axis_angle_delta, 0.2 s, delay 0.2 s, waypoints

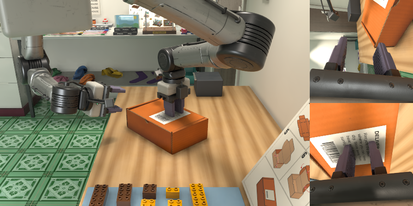R 375 -4 85, 3 1 -100, 98 20 3, 28. L 205 53 138, 95 19 -26, -26 -5 -97, 50. Base. Camera -119 -817 510, 43 82 -39, 88 -47 -1

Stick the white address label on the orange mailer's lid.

right position: -0.9 -1.8 4.0; rotation: -0.88 0.45 -0.18 0.3; gripper: 6.0
left position: -0.4 1.4 2.0; rotation: 0.40 -0.91 0.10 0.4
base: 0.0 0.0 0.0
